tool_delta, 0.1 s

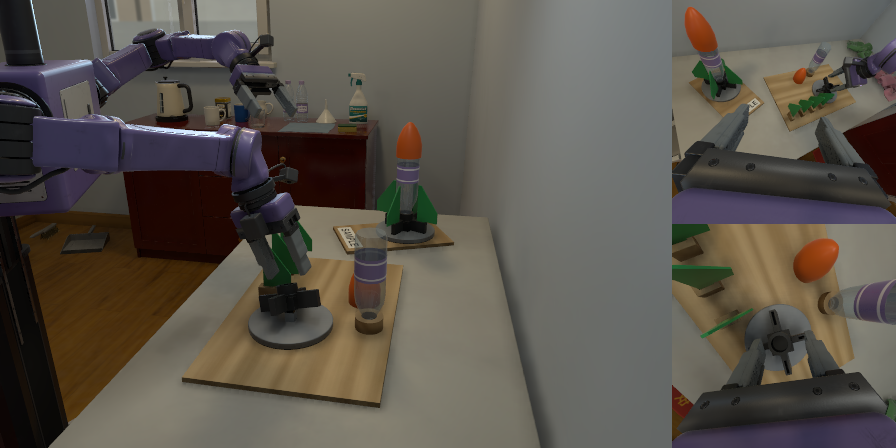R -83 379 784, 34 94 -1, 86 -31 -40, 56. L -140 176 1179, 53 61 -59, -69 -10 -72, 94. Base. Camera 486, 0 36 93, 100 0 0

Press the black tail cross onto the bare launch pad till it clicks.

R499499505 L500500500 B500500500
